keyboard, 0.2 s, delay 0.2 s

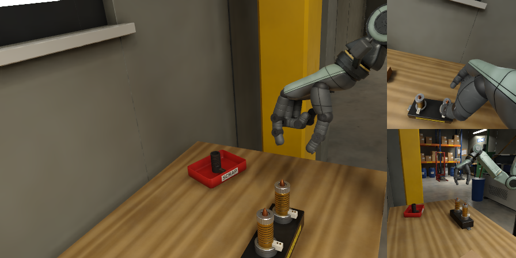R 174 301 584, -27 92 -28, -71 1 70, 30, tips 19 22 148, 20 90 150, 8 52 89, -13 49 80. Base. Camera 553, -5 39 92, 99 11 0

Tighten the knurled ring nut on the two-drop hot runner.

esc
